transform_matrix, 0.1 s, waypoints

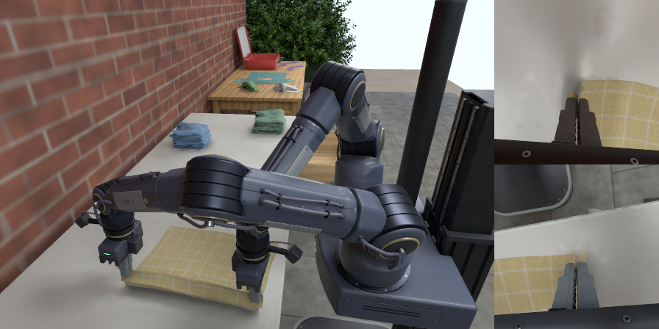R 309 232 866, -3 0 -100, 8 100 0, 2. L 638 215 867, 9 0 -100, -1 -100 -1, 2. Base. Camera 214 729 1457, 19 -87 -46, -98 -19 -3
right matrix: -0.997 0.075 -0.029 0.309 0.075 0.997 0.005 0.232 0.029 0.003 -1.000 0.866; gripper: 0.002
left matrix: 0.996 -0.013 0.091 0.638 -0.013 -1.000 0.004 0.215 0.091 -0.005 -0.996 0.867; gripper: 0.002
base: 0.000 0.000 0.000

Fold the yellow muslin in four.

right matrix: -0.996 0.079 -0.027 0.309 0.079 0.997 -0.007 0.222 0.026 -0.009 -1.000 0.874; gripper: 0.003
left matrix: 0.996 -0.001 0.085 0.637 -0.002 -1.000 0.005 0.205 0.085 -0.005 -0.996 0.875; gripper: 0.003
base: 0.001 0.000 0.000
